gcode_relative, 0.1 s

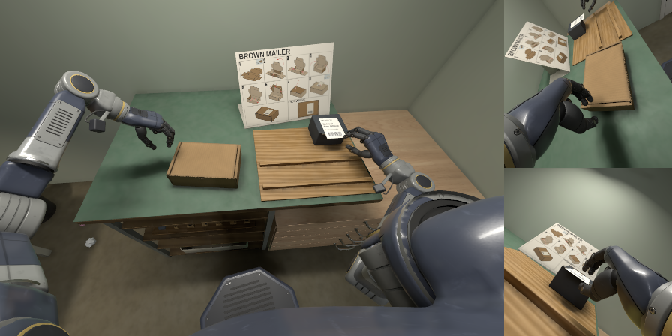R 475 -478 919, 81 22 -53, 52 14 85, 25, tips 15 27 124, 24 67 126, 6 67 125, -10 40 66, -22 39 59. L 593 171 956, -4 2 -100, -14 99 2, 32, tips 15 -24 125, 24 -70 125, 6 -70 126, -10 -40 66, -21 -39 59. Base. Head -14 54. Camera 103 -18 1419, 56 -14 -81, -25 -97 0

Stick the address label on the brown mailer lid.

T1 G91 G1 X9.7 Y2.2 Z-2.1 A0.0 B0.0 C0.0 S24.8
T2 G91 G1 X0.5 Y-0.2 Z-0.3 A0.0 B0.0 C0.0 S31.4
